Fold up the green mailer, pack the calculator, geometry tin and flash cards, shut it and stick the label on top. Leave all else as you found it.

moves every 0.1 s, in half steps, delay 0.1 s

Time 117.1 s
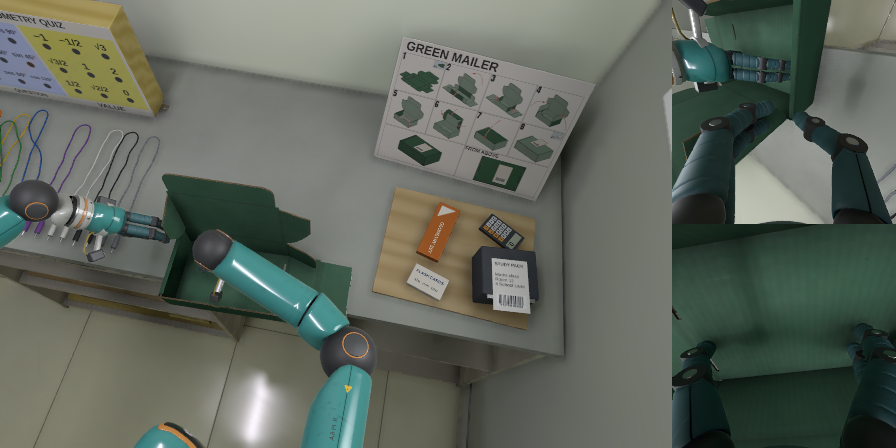C565 R445751332504598517402500521126t500416640i512582642m488576644e506697278 L404724345565576506424563517024t500520646i512481647m488476647e316688287

R504490491t500501500i500501499m500507497 L475502446499500506500t500505500i500496500m500499500e461472465
R522456488t500495497i500506497m500512494 L512498445501494518500t500513500i500487500m500491500
R544426487500498502500t500500501i500500501m500497503 L542496467504490530500t500518500i500482500m500485500
R568430481i500492505m500498502 L560500482503490534500t500514500
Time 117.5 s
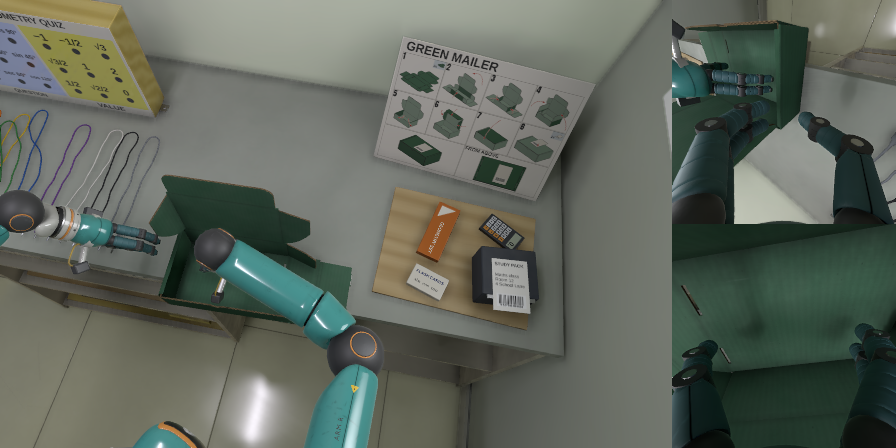C565 R448744330503598517402499521126t500416640i512584641m488583641e509695278 L403724336558581508419556515038t500528646i512473647m488472647e312683283

R584448471500498500500t500507504i500495503m500495503 L562502486503488536500
R591456466500496500500t500506504i500495503m500495503e587474465 L560502486503488536500
R591454466t500504502i500496502 L560500484503488536500
R595460473498498500500 L560500484505488534500
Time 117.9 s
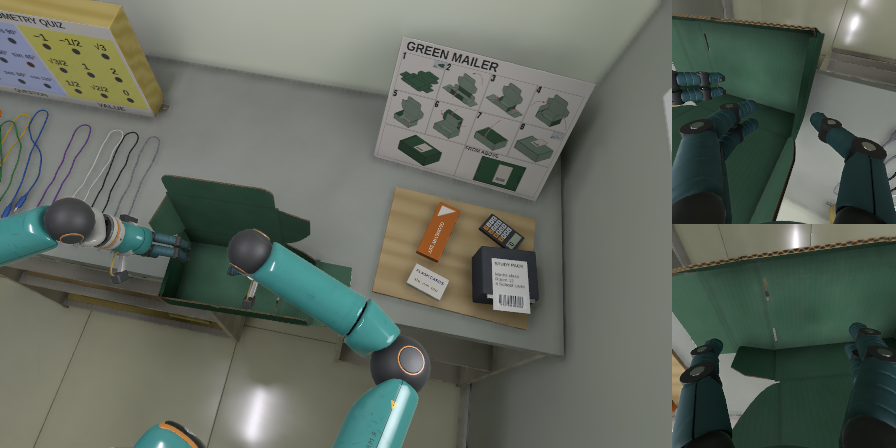C565 R467732324502598518402499519126t500423644i512577645m488576645e525689273 L416725333533593514406532509059t500539646i512463647m488463647e325681296

R599470483498498498500t500504501i500495502m500494502 L560502486505488534500
R601484496500496498500t500515505i500488504m500486504 L555514491503488534500
R604494508500496500500t500501500i500497501m500498500 L549528499502490530500
R605498514500496500500t500496499i500504499m500505498 L535558513
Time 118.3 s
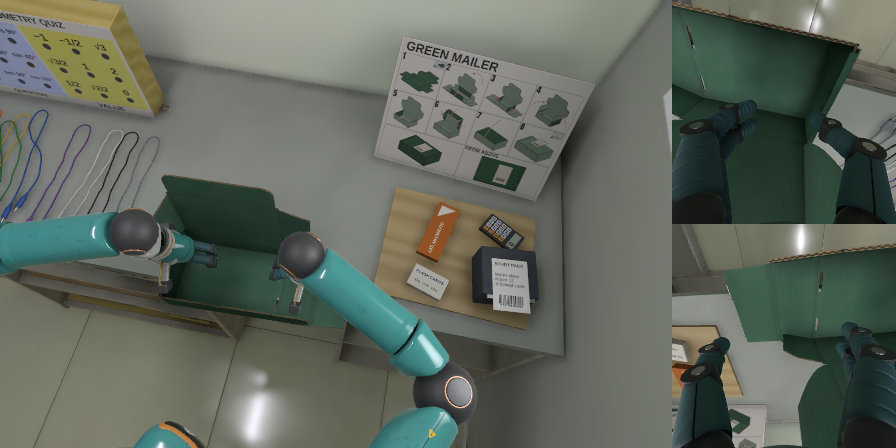C565 R488726322502598518401500516118t500432648i512568648m488567649e541684263 L428727330507598518400507501059t500539646i512462647m488463647e348679307

R599498515 L521584526501498504500
R559500509i500504499 L509600527
R519502502 L506596521
R502502502 L502572510
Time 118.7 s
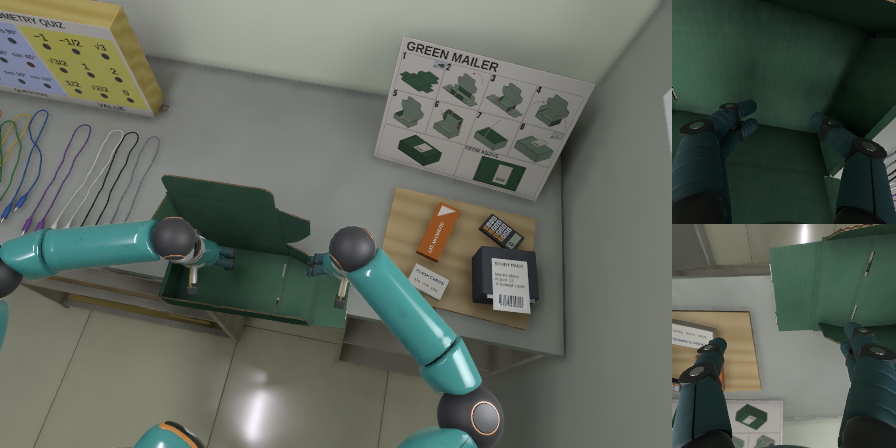C565 R505726324502598517401499515126t500425646i512574647m488573647e549683255 L432744336503598519400503499059t500539646i512462647m488463647e358686308

L500542502e502514498
L498524498
hold
Li500498501
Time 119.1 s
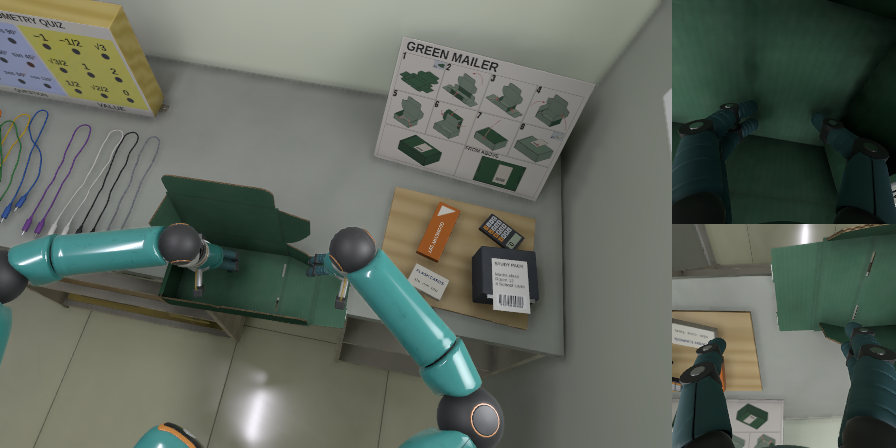C565 R505726324502598517401500515126t500425645i512574647m488574646e549683255 L433750336503598519400503499059t500540645i512463646m488463647e359689308

hold
Li500497501
hold
R499498504 Li500497502
R499496506 Lt500499501i500497502
Li500496502
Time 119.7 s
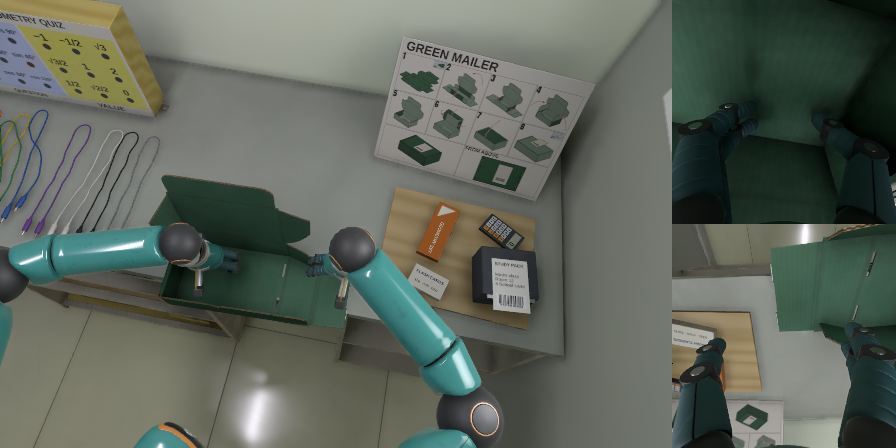C565 R505726324502598517401500515126t500425645i512574647m488574646e549683255 L433750336503598519400503499059t500540645i512463646m488463647e359689308

R501498504
hold
L498524500i500495502
R502502508 Lt500499501
R506508531 L498522500
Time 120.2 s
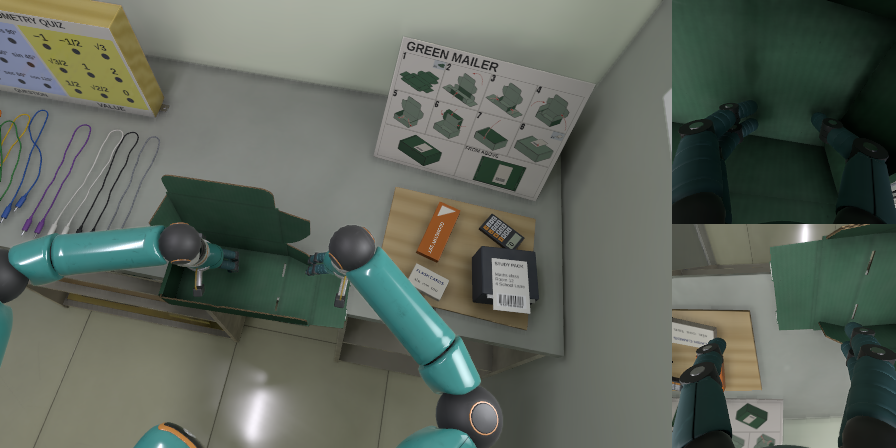C565 R505726325502598517401500515126t500425645i512574647m488574646e549683255 L433750336503598519400503499059t500540645i512463646m488463647e359689308

R511516557
R517520576 L498520500i500494502
R518526580 Lt500498500
R513552555 Li500493502
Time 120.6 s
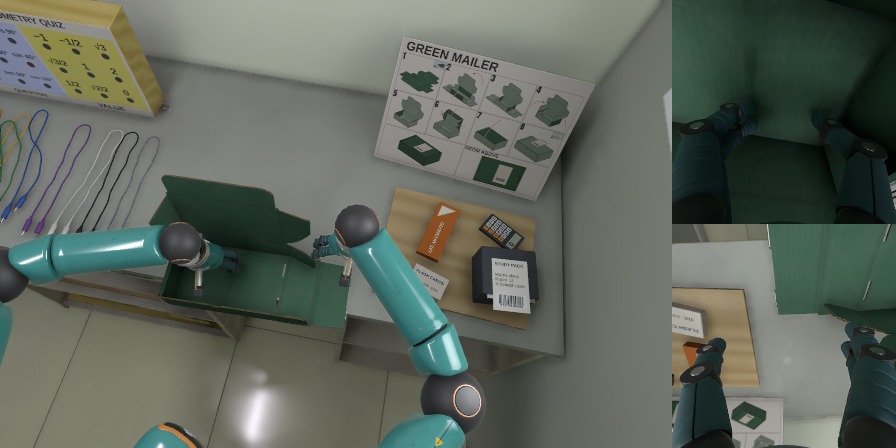C565 R507729337502599517401500515126t500425645i512574647m488574646e544684261 L433749336503598519400503499059t500539646i512463646m488463647e359689308

R502572520
R484554469e519524480
R461518434e532510467 Li500493502
R440500434502500500500 L498520498500500502500
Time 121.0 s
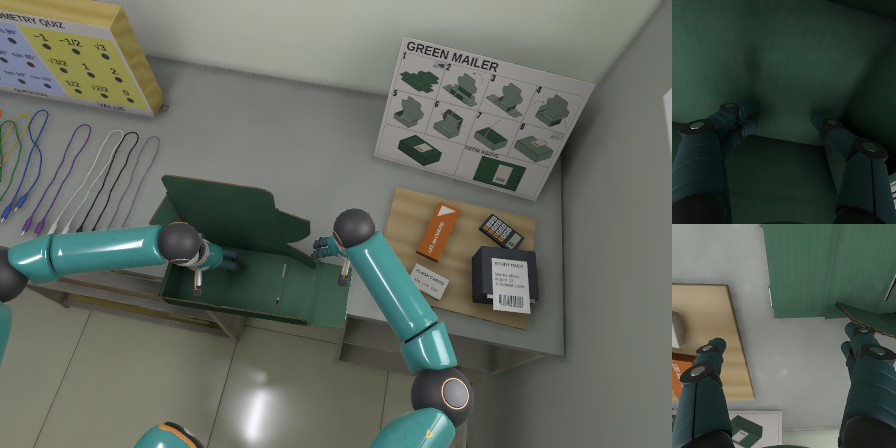C565 R505740337503599517401500515126t500425645i512574647m488574646e541689262 L432749336503598519400504499059t500539646i512463647m488463647e358690308

R426498453504500499500 Li500492502
R425502480504500499500i500501499
R435504501506500499500
R444502517506500499500 Li500492501
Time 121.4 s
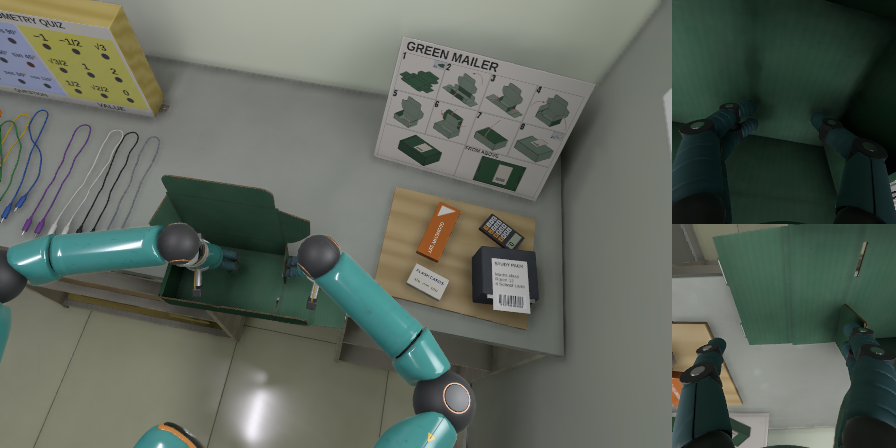C565 R491739328503598521401500515126t500425645i512573647m488573647e542690261 L432749336504598519400504499059t500539646i512463647m488463647e358689308

R452502528506500499500
R461502540506500499500 Li500491501
R470496543506500501500m500503499
R482458524m500504499
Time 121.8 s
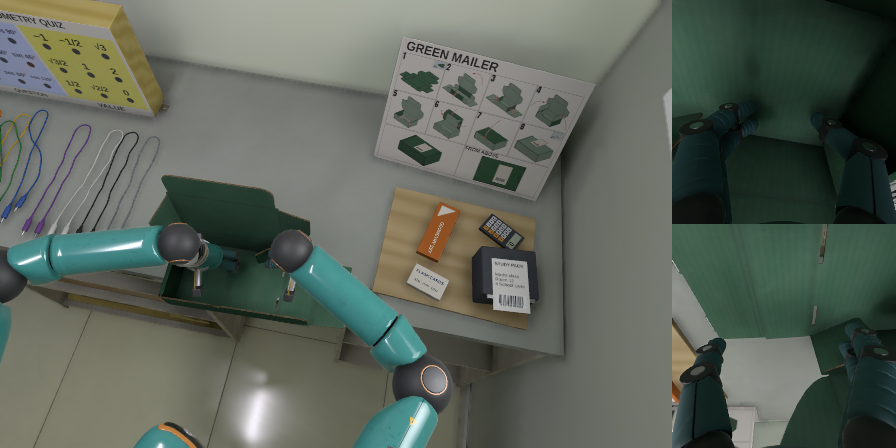C565 R481739334504597526401500515126t500425645i512574646m488572647e534692267 L432749336503598519400504499059t500538645i512462646m488463647e358689308

R498426492500500500500 L500520500
R519438453492498502500 Lt500500501
R536476422482498503500m500499500
R543496408476500505500
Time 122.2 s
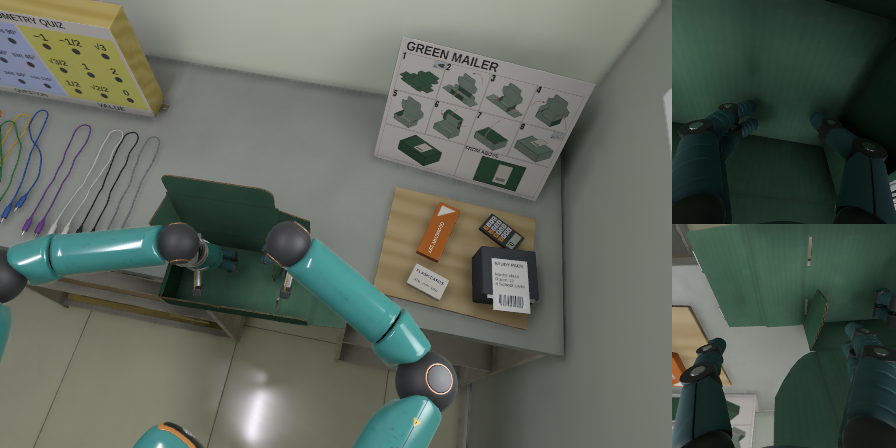C565 R482727329503597523401500515126t500425645i512574646m488576646e535686267 L432749336503598519400504499059t500538646i512462646m488463647e358689308

R544502404476500503500
R544502404476500503500
R545502406474500505500e551486447 Lt500501500i500491502
R545508408474500505500e552468443
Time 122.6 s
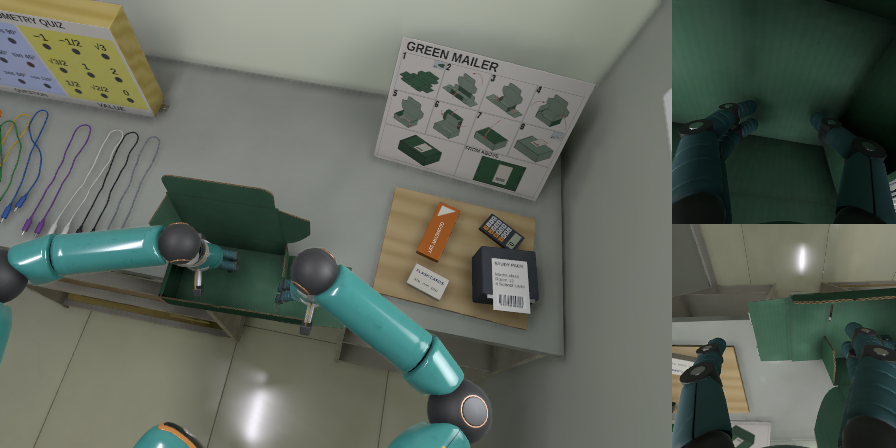C565 R491727308501600507401500515126t500425645i512574646m488574646e546686257 L432749336503598519400503499059t500538646i512462646m488463647e359689308

R540520413476500503500e544476444
R527554442484502501500e526508458
R514580477 Li500490502
R512560518
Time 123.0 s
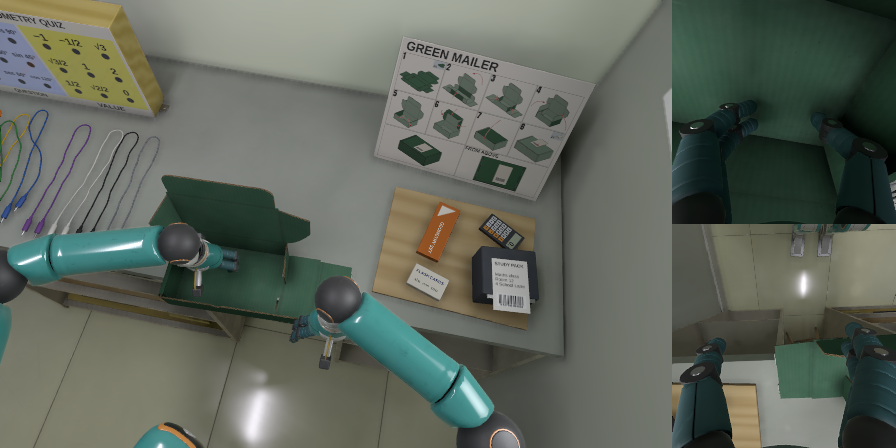C565 R499735292499600494401500515126t500425645i512574646m488574646e555683246 L432749336503598519400504499059t500539645i512463647m488463647e358689308

R514518550
R506498572
R491496581 Li500489501
R469496579
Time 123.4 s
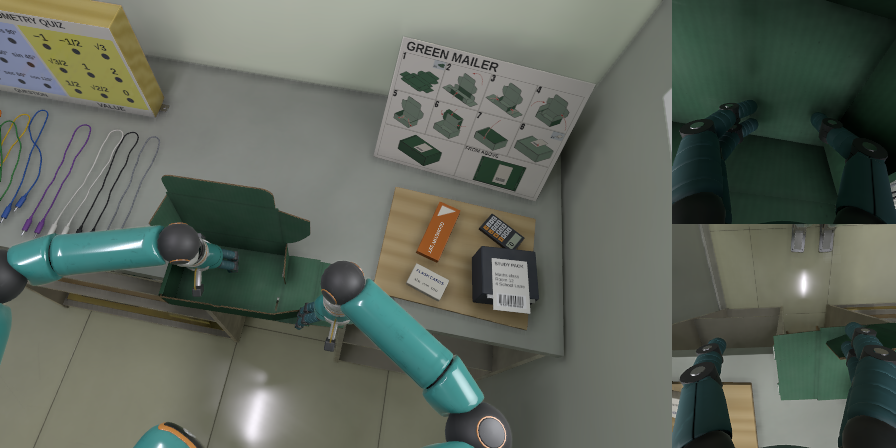C565 R500740303499600493401500515126t500425645i512574646m488574646e553687249 L432749336504598519400504499059t500539645i512463647m488463647e358689308

R448496567
R437498545
R438500524500500502500m500501500
R444502505 Lt500501500
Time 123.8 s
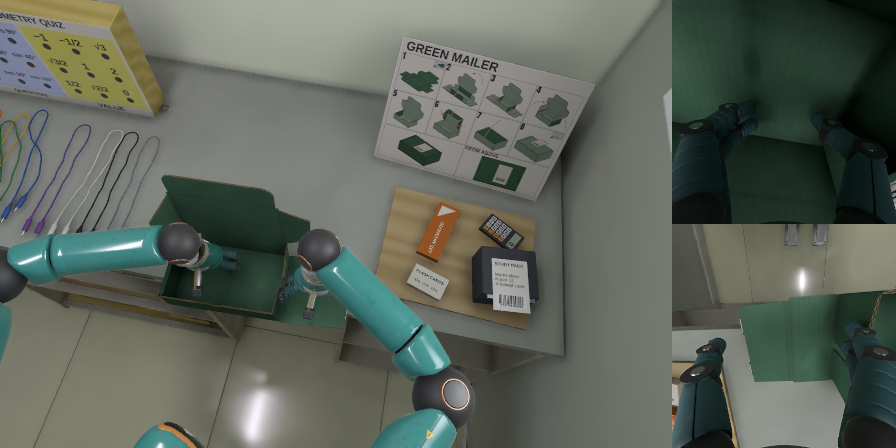C565 R488739314500600493401501515126t500425645i512573647m488573647e541688262 L432750336503598519400504499059t500539645i512462646m488463647e358689308

R447504492 Li500489501
R451504479
R456498474i500503499 Li500488502
R473468485i500504499
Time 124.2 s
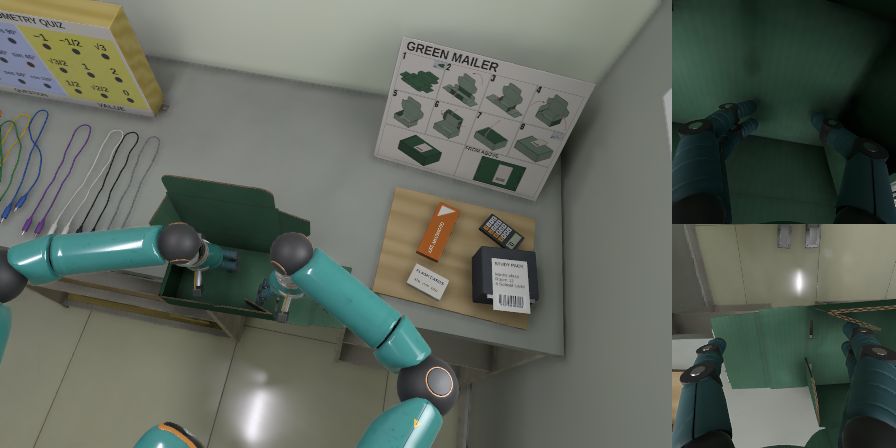C565 R477739311499600493401500515126t500425645i512572647m488574647e536690266 L432750336503598519400504499059t500539645i512462646m488463647e358689308

R490438502e498454513
R499450506i500504499e502454508
R503482504i500500499 Lt500502501i500488502
Ri500499500 Lt500502501
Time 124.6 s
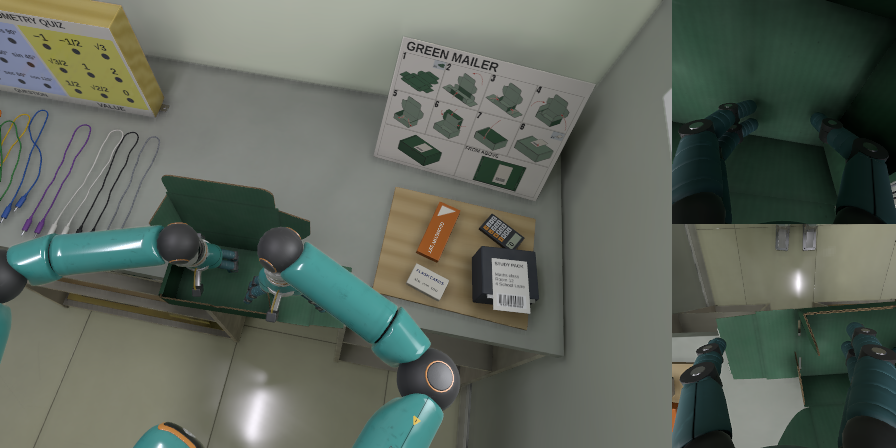C565 R475730310499600494401500515126t500425645i512576646m488574647e535683268 L432750336504598519400504499059t500539645i512462646m488463647e358689308

Ri500499500
hold
hold
R503504504 Li500487502
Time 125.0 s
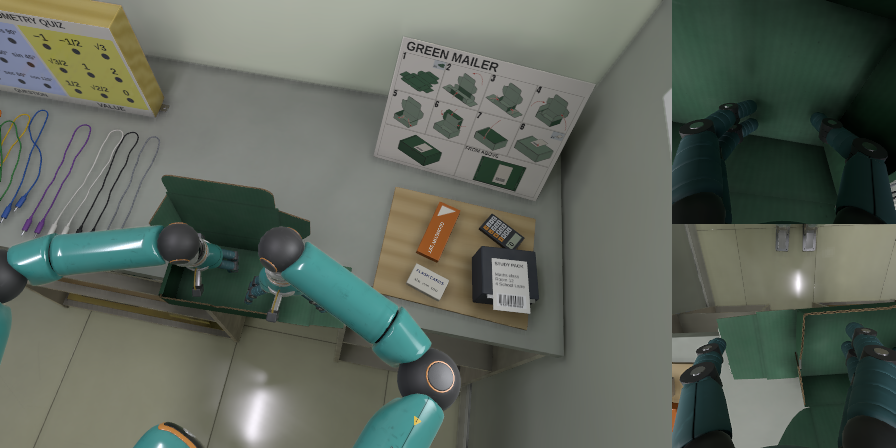C565 R475729310499600493401500515126t500425645i512575646m488574647e535683268 L432749336504598519400504499059t500539645i512462647m488463647e358689308

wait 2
Li500487501
hold
Lt500503501
R512502500502502508500t500509500i500492501m500491500
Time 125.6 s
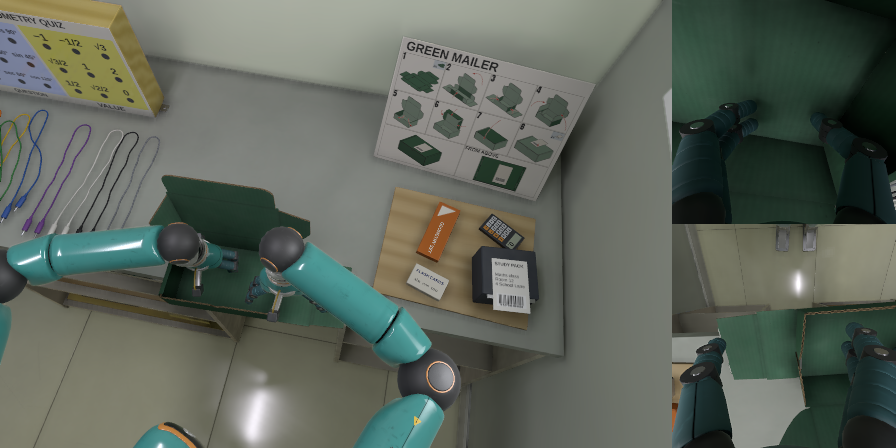C565 R475730310499600493401500515126t500425645i512575646m488574647e535683268 L432749336504598519400504499059t500539646i512462647m488463647e358689308

R533500493508506521500t500512500i500489501m500488500 Li500486501
R547498491512508530500t500511500i500488500m500489500 Li500487501
R551498490513508534500t500508499i500490499m500490499
R549498490513510534500t500507500i500490500m500489500 Lt500503500
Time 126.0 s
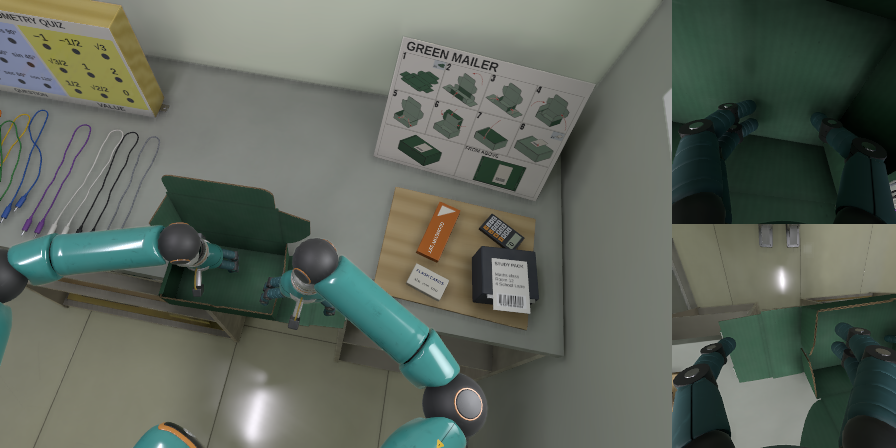C565 R483729309479598501404479519104t500438646i512560647m488560647e548686255 L432749336503598519400503499060t500539646i512462647m488463647e358689308

R549498490512510532500t500506500i500489500m500489500
R549498490512510532500t500506500i500488500m500488500
R551498490513510534500t500507500i500489500m500489500
R551500490513508534500t500507500i500488500m500489500 Li500488501
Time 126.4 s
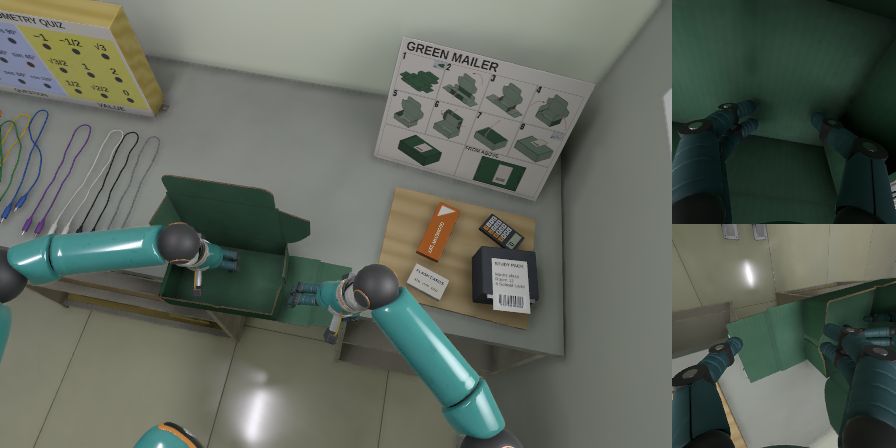C565 R493729306455589512414454522083t500446646i512547647m488546647e560689236 L432749336504598519400504499060t500539645i512461647m488463647e358689308

R549500490513508534500t500508500i500488500m500488500
R547502493513510534500t500508500i500488500m500488500
R546506493512510532500t500509500i500488500m500488500
R544514494512508532500t500509500i500494500m500495500
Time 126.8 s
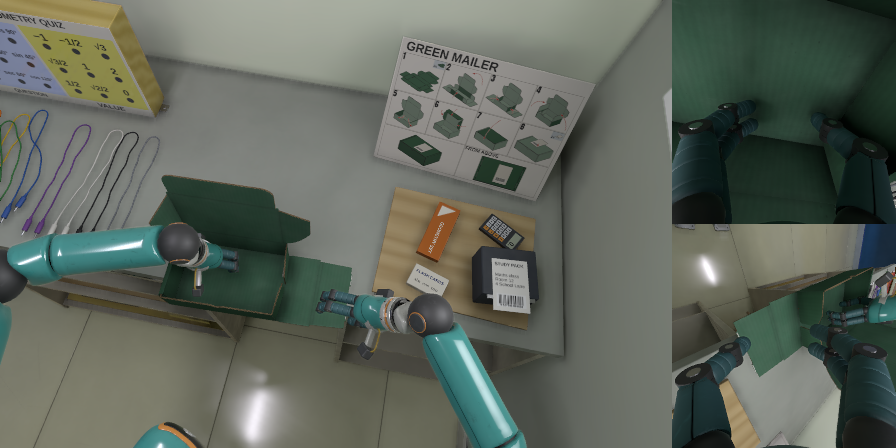C565 R502728304437575522429434522062t500455646i512534647m488534647e564691223 L432749336504598519400504499060t500539645i512461647m488463647e358689308

R541522492512508532500t500511500i500495500m500494500
R538546495510508529500t500512500i500496500
R534578495508506521500t500501500i500498500m500498500e488556468
R530602496505504517500t500507498i500492498m500493498e481564477
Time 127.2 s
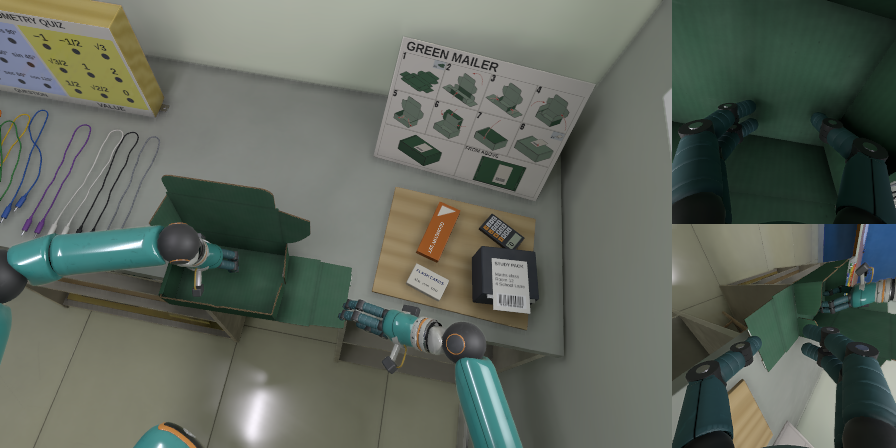C565 R510735302424557531447418520043t500468646i512528647m488527647e565699210 L432749336504598519400504499060t500539645i512461647m488463647e358689308

R524610497505504515500t500504500i500498500m500499500e473572487 Li500489501
R512612500505506517500t500507499i500496499m500495499e466578492
R500610502508506519500t500515496i500490497m500490497e457580498
R484590503507504515500t500501500i500502500m500502500 Lt500503501
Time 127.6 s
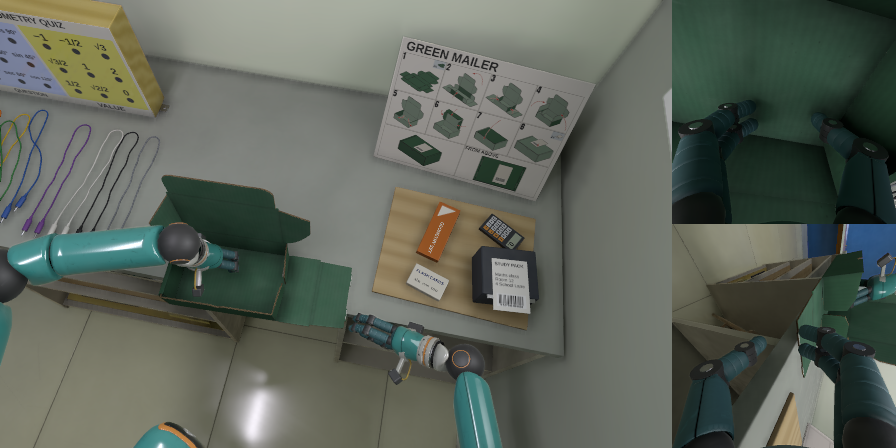C565 R513758302418544536460410518033t500473645i512523646m488523646e559714207 L432749336504598519400504499060t500539645i512462646m488463647e358689308

R465548507
R467506508496500493500
R485468505491494477500i500503501
R499442504492488469500
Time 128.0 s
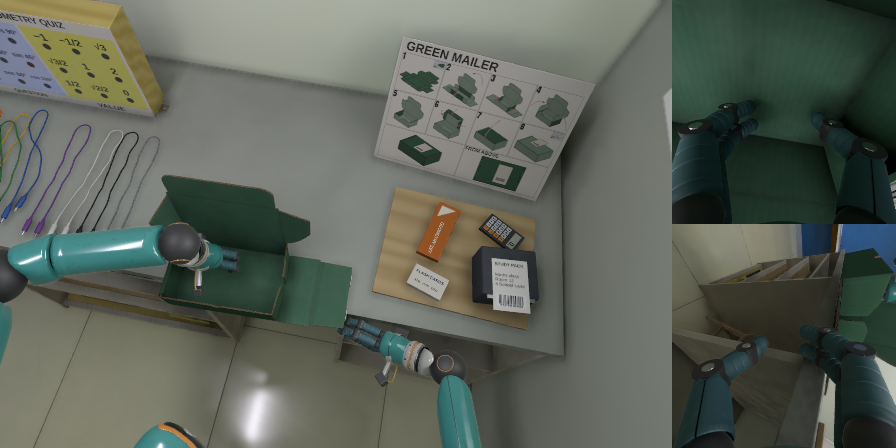C565 R507766303417543536460410517034t500473645i512525646m488525646e554723208 L432749336503598519400504499060t500539646i512462646m488463647e358689308

R501430504492488467500
R491424506491488465500
R481416508491488465500
R470414522493488467500
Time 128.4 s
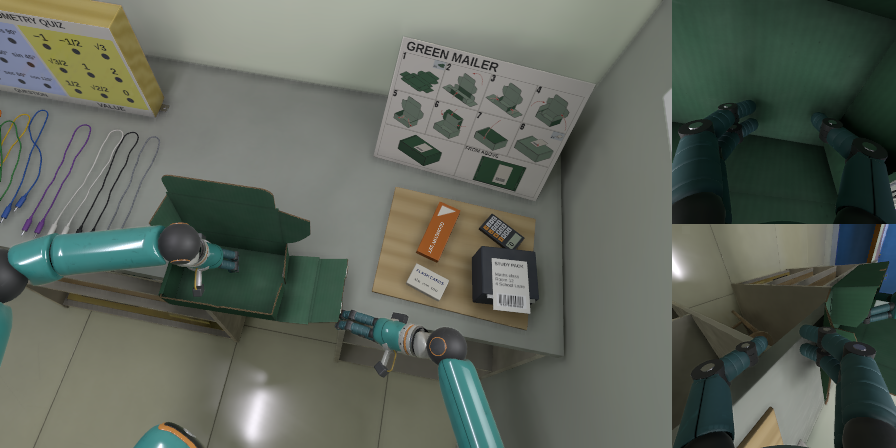C565 R507750303429565527437424517035t500473645i512525646m488525646e562707212 L432749336503598519400503499060t500539646i512462646m488463647e359689308

R460418545493490467500i500502500e498440584
R455434554494492471500
R459454549495494476500i500503501
R461470540497494482500
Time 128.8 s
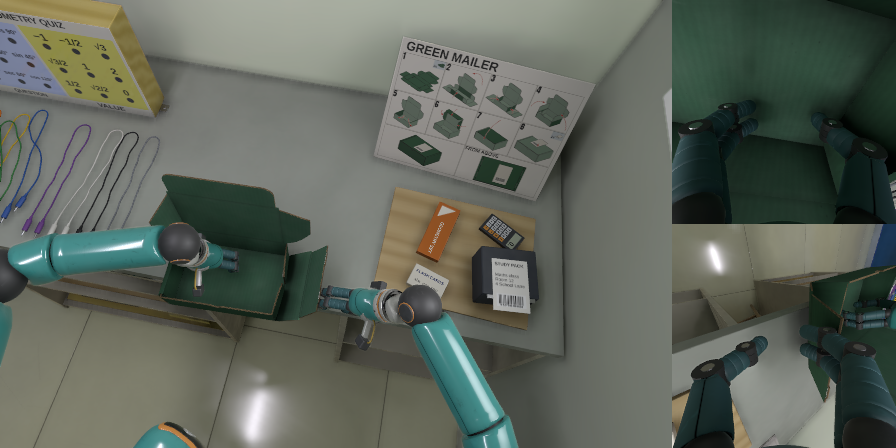C565 R499735311446581520419443514035t500473645i512525646m488525646e562694228 L432749336503598519400503499060t500539646i512462646m488463647e359689308

R463472538499494482500
R452474546498494478500
R432476560499494472500 Li500489501
R422482568496494468500
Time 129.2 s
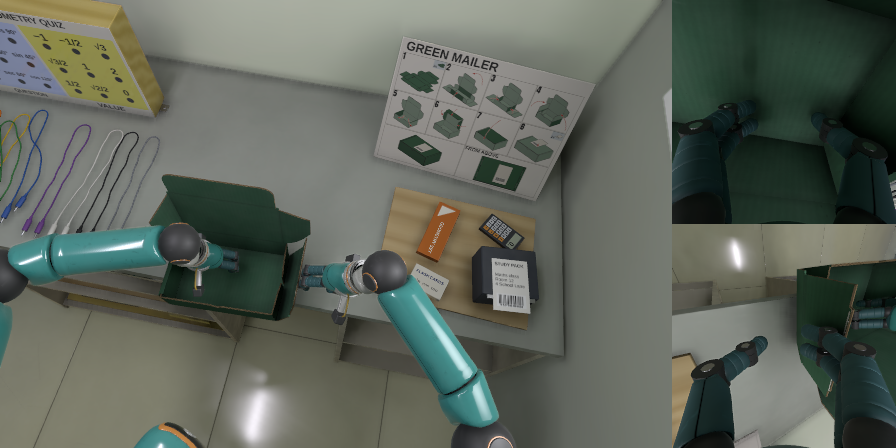C565 R490728320459589517411456511036t500473645i512527647m488525646e555691244 L432749336503598519400503499060t500539646i512462646m488463647e358689308

R425490566493498467500i500501500 Lt500502500
R441498550493502465500 Li500490501
R457506529495504462500
R471514516495504466500
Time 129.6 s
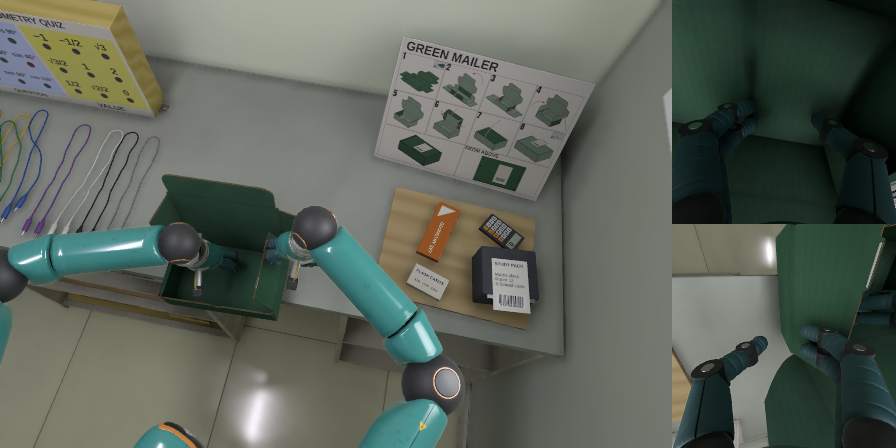C565 R476726332483598513402482512035t500473645i512526647m488525646e537685266 L432750336503598519400504499060t500539645i512461646m488463647e359689308

R479518508497504472500i500502500
R487522505499504482500 Li500490502
R494524501498502492500i500504500
R498528500i500505501
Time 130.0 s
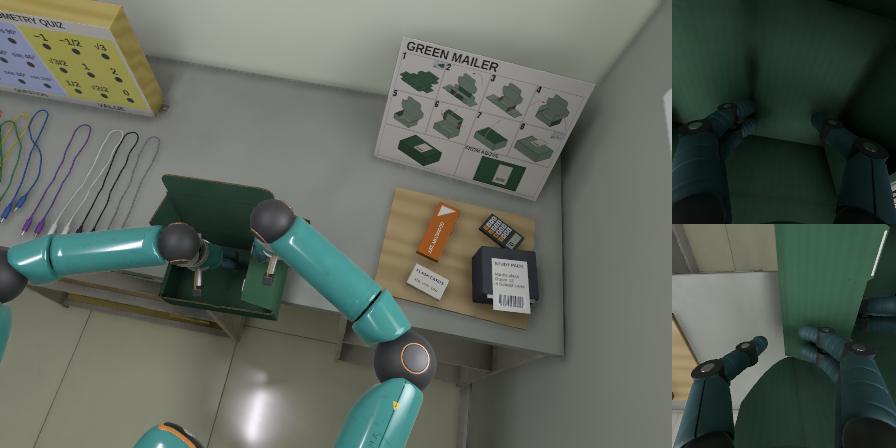C565 R472728333501599512401500515034t500473645i512523645m488525646e526681274 L432750336503598519400504499060t500539645i512461646m488463647e358689308

R500530502
R502524502i500505502
hold
hold
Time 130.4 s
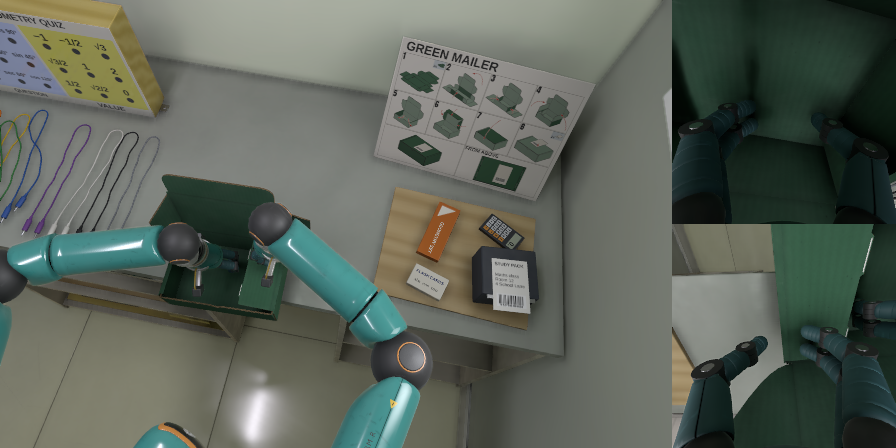C565 R471732333502599512401500515036t500473645i512527646m488525646e525683274 L432749336504598519400504499060t500539645i512462647m488463647e358690308

Ri500503502 Li500491502
hold
R502512502 Lt500502501
R505518503i500502501
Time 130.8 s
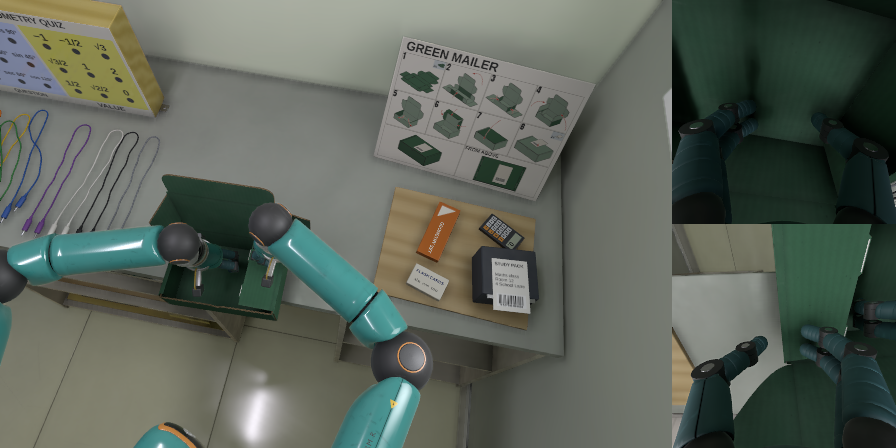C565 R471732333502599512401500515036t500473645i512527647m488525646e525683274 L432749336504598519400504499060t500539645i512462647m488463647e358689308

R500524502497498496500 Li500490501
R496526499496500493500
R488534490494502489500
R485548476490502490500 Li500491501
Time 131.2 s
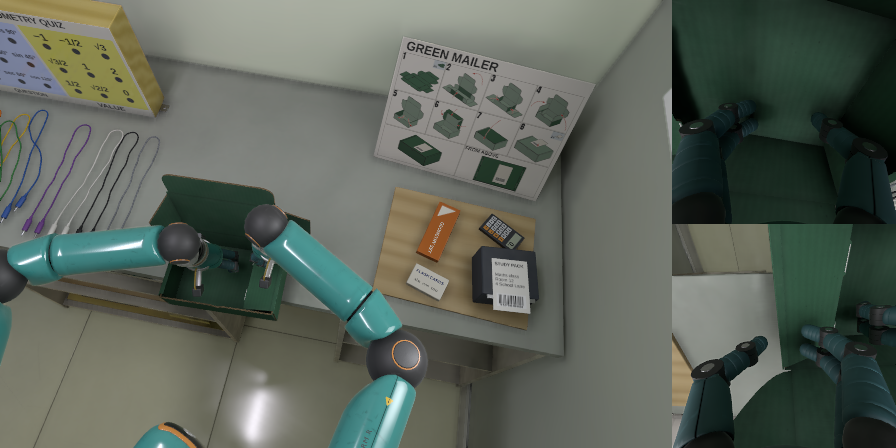C565 R470735333505599511401504515036t500473645i512528647m488525646e524684275 L432749336504598519400504499060t500539646i512462647m488463647e358689308

R488558468489500494500t500494500i500507500m500507500e490520502
R497566466487500498500
R504556471490500500500i500506499m500506500
R505532485
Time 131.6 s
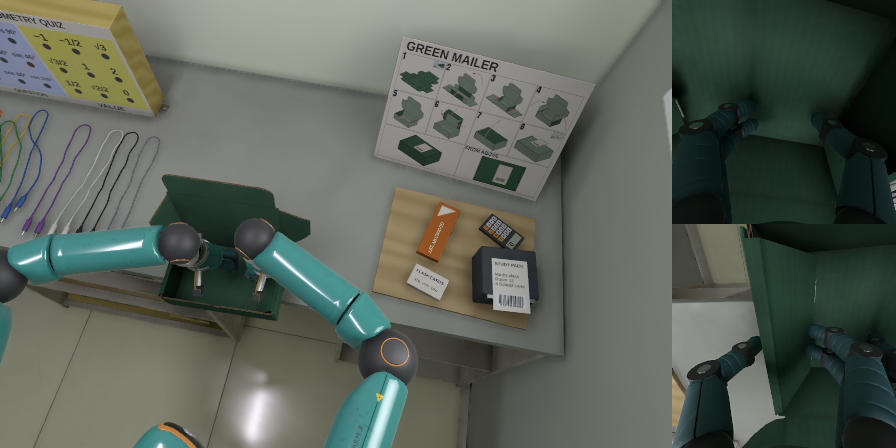C565 R468746326510599503402509515048t500468645i512534647m488532646e521688276 L432749336503598519400504499060t500539646i512462647m488463647e358689308

R504510497i500499500m500501501
Ri500497500
Rt500508500i500492500m500501500
Rt500511500i500500499
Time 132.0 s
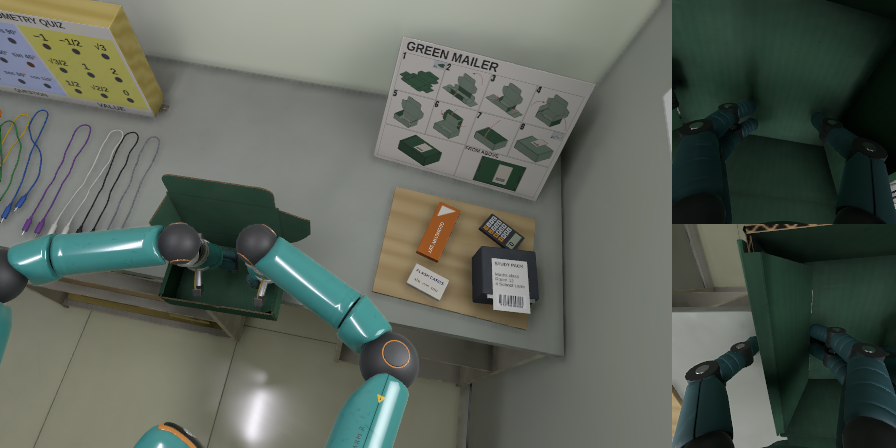C565 R468748325509600502401509515048t500469645i512534647m488535647e521690275 L432749336503598519400504499060t500539646i512462647m488463647e358689308

Rt500511500i500501500m500500499
Rt500511500m500500501 Lt500502500
Rt500511500m500500501
Rt500501500i500497500m500497500
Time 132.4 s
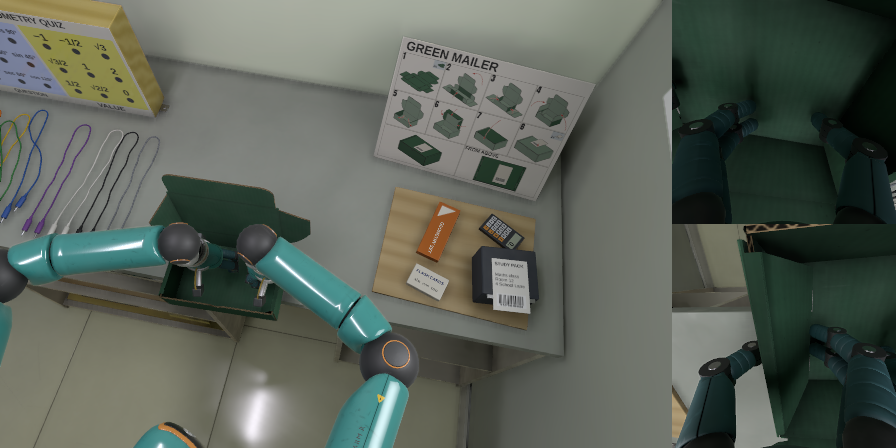C565 R468748325509600502401509515037t500482645i512536647m488536647e521690275 L432749336503598519400504499060t500539646i512462647m488463647e358689308

Rt500500498i500494499m500495499
Rt500504498i500490499m500491499
R502502502498500502500t500506498
R504502501501500506500t500506498 Li500492501
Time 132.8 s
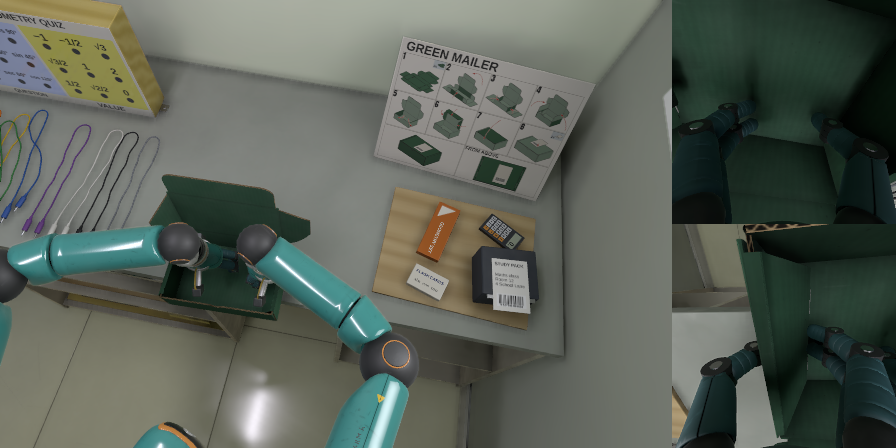C565 R469748325509600502401509514031t500483644i512531646m488532646e521690275 L432749336504598519400504499060t500539645i512462647m488463647e358689308

R508500500502500510500t500507498i500494499m500494499
R510500500502500512500t500508498i500494499m500494499
R511500502502500512500t500507498i500492499m500493499
R511498502502500510500t500507497i500491498m500491498
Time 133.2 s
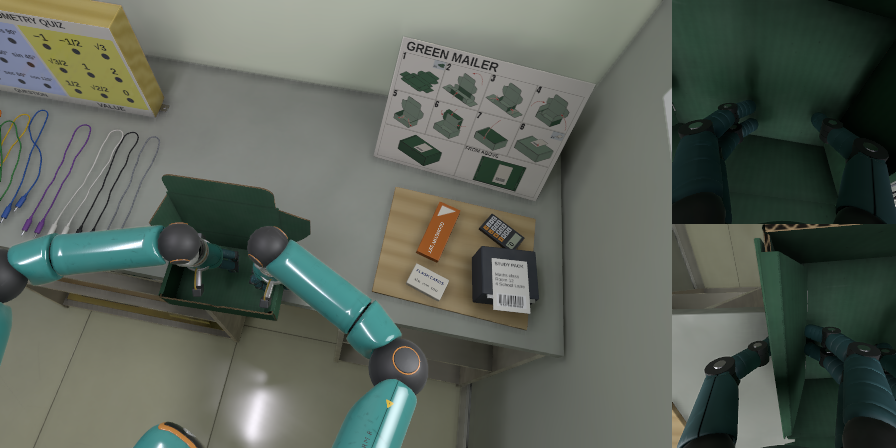C565 R470748325502600503401501514025t500487644i512530647m488530647e525691273 L432750336504598519400504499060t500539645i512462646m488463647e358689308

R509498502500500508500t500507497i500488497m500489497 Lt500502501
Rt500507497i500488497m500489497
R506502501t500508497i500487497m500488497
R506512501500500500500m500488497
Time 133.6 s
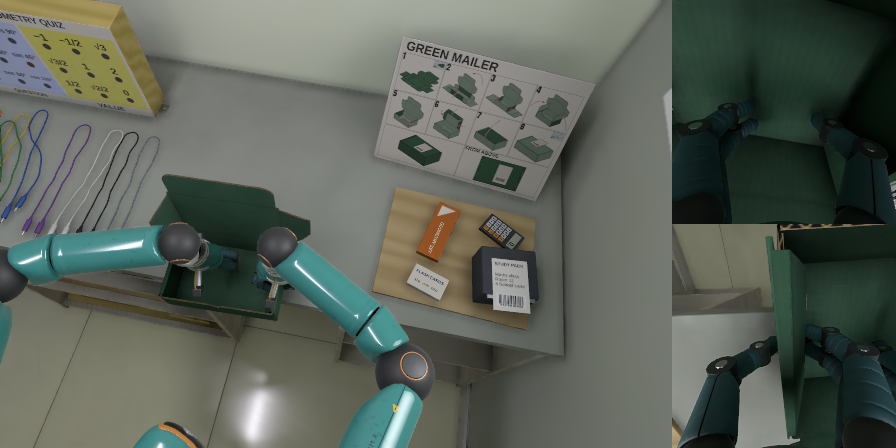C565 R470748325497600503401496514023t500489643i512529647m488529646e528692271 L432749336503598519400504499060t500539645i512461646m488463647e358689308

R506514501t500509496i500486496m500487497
R506514501t500510496m500486497
Ri500485496 Li500493501
Rt500511495i500484496m500485496
Rt500512495
R504508501
